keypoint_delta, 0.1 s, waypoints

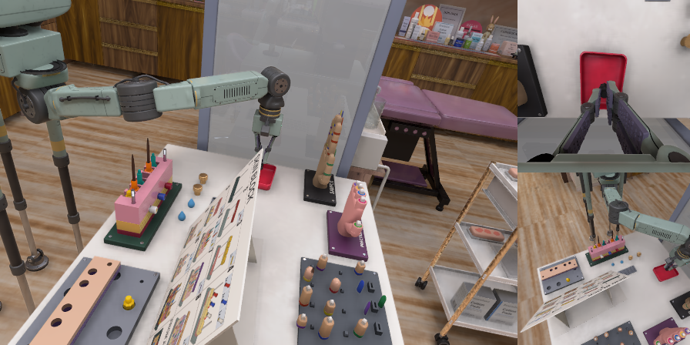R 88 542 943, 0 100 0, -99 0 14, 9. Camera 622, 8 53 84, 99 -14 0

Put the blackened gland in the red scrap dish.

R500515500496500501504500499
